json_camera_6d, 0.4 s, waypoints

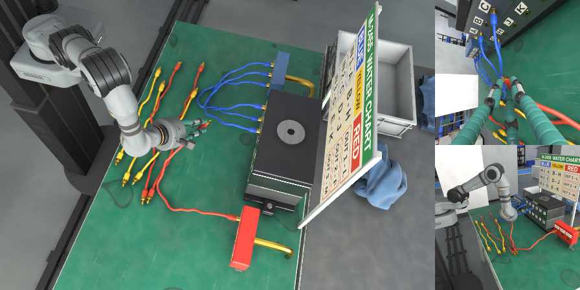R -57 -69 1125, 57 -19 80, 34 94 -2, 21. Base. Camera 1081, 6 -48 -88
{"arm": {"position": [-0.057, -0.069, 1.125], "rotation": [0.748, -0.284, -0.600, 0.341, 0.940, -0.020], "gripper": 0.021}, "base": [0.000, 0.000, 0.000]}

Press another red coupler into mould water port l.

{"arm": {"position": [-0.020, -0.043, 1.071], "rotation": [0.658, -0.013, -0.753, -0.061, 0.996, -0.070], "gripper": 0.010}, "base": [0.000, 0.000, 0.000]}
